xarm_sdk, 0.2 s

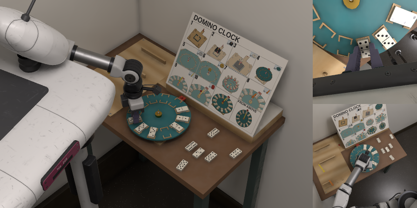R 587 -23 47, 0 0 -100, -72 -69 0, 21. Base. Camera -527 -735 1422, 62 35 -70, 47 -88 -2
arm.set_servo_cartesian([587.5, -22.9, 47.2, -179.8, 0.0, -46.0])
arm.set_gripper_position(161)
base.move(0.0, 0.0, 0.0)

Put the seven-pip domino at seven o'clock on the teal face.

arm.set_servo_cartesian([587.5, -22.9, 45.8, -179.8, 0.0, -46.0])
arm.set_gripper_position(0)
base.move(-0.2, -0.1, 0.0)
